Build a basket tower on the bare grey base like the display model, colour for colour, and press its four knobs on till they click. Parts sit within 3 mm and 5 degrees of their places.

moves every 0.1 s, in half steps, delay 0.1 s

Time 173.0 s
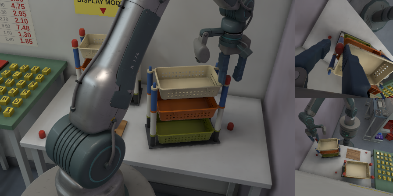C536 R562643470500600500402500478037e505533409

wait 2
R496478499
R494458499500498500500
R500450502502492502500
R508458508503486505500
R524472520504478507500
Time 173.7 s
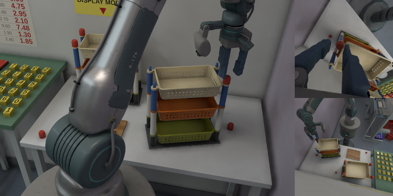C536 R562636471499600500403500476037e504532407

R536484529506470510500
R542498533507464511500
R541508532508464512500
R535518528508464511500
R532526525511464509500
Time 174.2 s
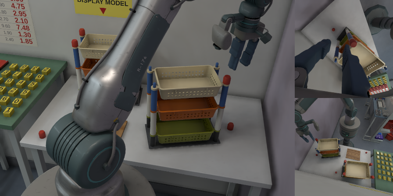C536 R572634478489599504414493450037e514540412

R526532522512464508500
R523536520511466508500
R518542519513466509500
R514548514514466508500
R509552511515466508500
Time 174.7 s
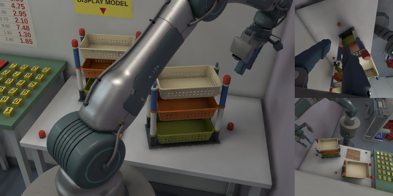C536 R579643485478597508436492424037e525553418

R506554508515466506500
R503556505513470506500
R499558503512476505500
R497572499
R497588499503496501500
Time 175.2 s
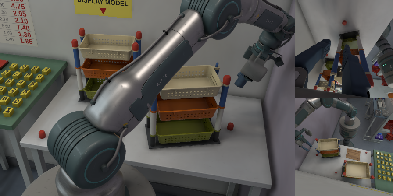C536 R582659487469594512461499408037e533564421

R496602500
R496606500
R497602499
R497594499
R497572499
